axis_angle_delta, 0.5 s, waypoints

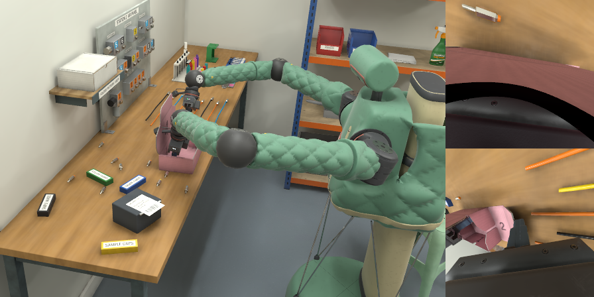R 807 -237 44, 6 53 -85, -2 -85 -53, 0. L 809 21 17, 19 -31 -93, -7 -95 30, 0. Base. Camera 459 1754 990, 8 -88 -46, -99 -12 6

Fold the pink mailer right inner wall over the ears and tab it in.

right position: -0.1 5.5 4.6; rotation: -0.67 -0.71 -0.21 16.8; gripper: 3.6
left position: 0.1 -0.2 -1.0; rotation: -0.89 -0.39 0.23 0.3
base: 0.0 0.0 0.1
